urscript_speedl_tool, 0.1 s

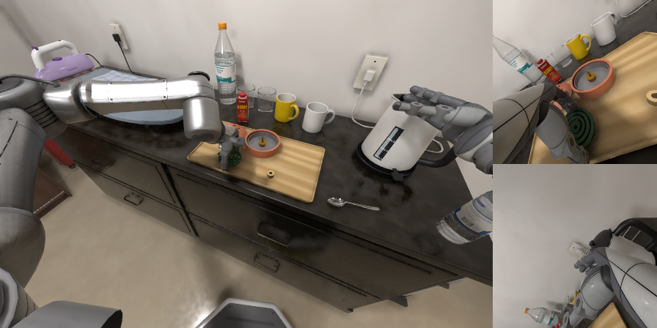R 324 180 348, -69 -4 73, 71 20 68, 104, tips 9 -10 133, 25 112 135, 7 113 135, -11 113 131. L -53 435 446, 0 100 1, -25 1 -97, 78, tips 10 0 134, 26 -94 135, 7 -95 135, -11 -44 67. Camera 462, 0 73 69, 100 0 0

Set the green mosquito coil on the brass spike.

speedl(in_tool([0.000, 0.000, 0.000, 0.00, 0.00, 0.00]), a=5) # right
rq_move(0) # right
set_thumb([0.000, 0.000, 0.000]) # right
set_index([0.000, 0.000, 0.000]) # right
set_middle([0.000, 0.000, 0.000]) # right
set_ring([0.000, 0.000, 0.000]) # right
speedl(in_tool([0.008, 0.001, -0.037, 0.00, 0.00, 0.00]), a=5) # left
rq_move(99) # left
set_thumb([0.000, 0.000, 0.000]) # left
set_index([0.000, 0.000, 0.000]) # left
set_middle([0.000, 0.000, 0.000]) # left
set_ring([0.000, 0.000, -0.015]) # left
